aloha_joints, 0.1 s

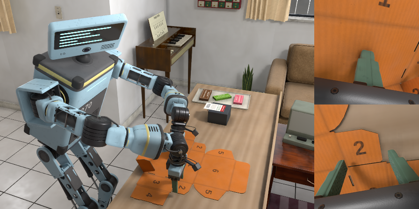R joints 114 22 -113 60 109 -70 31, 627 -189 36, -1 9 -100, 4 -99 -9, 70. L joints 90 18 -78 78 81 -69 56, 544 -10 16, 2 -43 -90, 0 -90 43, 0. Torso joints 444. Base. Camera 942 -1133 935, -35 81 -47, 92 38 -2
[1.568, 0.309, -1.355, 1.366, 1.421, -1.199, 0.977, 0.00, 1.997, 0.388, -1.972, 1.039, 1.894, -1.214, 0.539, 0.64, 0.444, 0.000, 0.000, 0.000]

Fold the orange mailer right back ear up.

[1.561, 0.303, -1.361, 1.356, 1.421, -1.198, 0.971, 0.00, 1.999, 0.388, -1.976, 1.044, 1.887, -1.209, 0.547, 0.64, 0.444, 0.000, 0.000, 0.000]
